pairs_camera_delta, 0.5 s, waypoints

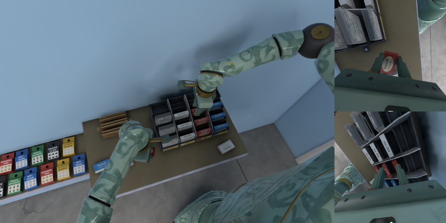R 117 -11 843, -11 51 85, -9 -86 50, 32. L -65 156 819, 17 40 90, -13 92 -38, 36. Base. Camera 869, 3 -48 -87

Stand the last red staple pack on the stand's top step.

R: position x=-69 y=+61 z=-82 rotation rx=-26.3 ry=+7.9 rz=+53.0 | L: position x=+38 y=-26 z=-69 rotation rx=+28.5 ry=+37.5 rz=+35.2 grip=-2 | base forward=+0 left=+0 turn_left=+0.0
